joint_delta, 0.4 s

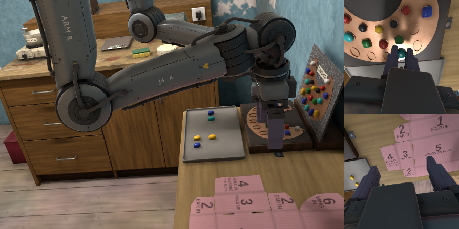R joints -10 4 -15 115 5 -104 10, 359 -173 201, 0 0 -100, 0 -100 0, 94. L joints -2 2 -21 86 -9 -84 13, 383 106 70, 0 0 -100, -30 -95 0, 17. Torso joints 727. Base. Camera 247 -813 609, -13 87 -48, 99 7 -13

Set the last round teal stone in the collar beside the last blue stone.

R499499500500500500499500 L567472480412512517507483
